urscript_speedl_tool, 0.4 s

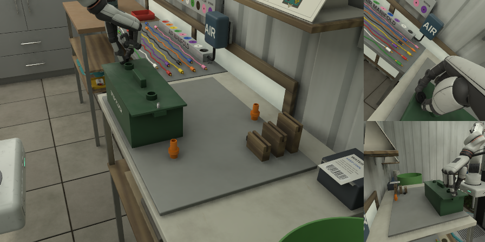R -194 450 1159, 0 100 0, 88 0 47, 0, tips 5 54 177, 38 82 179, 9 63 99, -14 59 88, -31 58 79. Base. Camera 612, 0 52 85, 100 0 0

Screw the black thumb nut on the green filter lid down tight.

speedl(in_tool([0.000, 0.000, 0.000, 0.00, 0.00, 0.00]), a=5)
rq_move(255)
set_thumb([0.015, -0.005, -0.005])
set_index([-0.016, 0.007, -0.001])
set_middle([0.000, 0.000, 0.000])
set_ring([0.000, 0.000, 0.000])
set_little([0.000, 0.000, 0.000])
set_base([0.000, 0.000, 0.000])
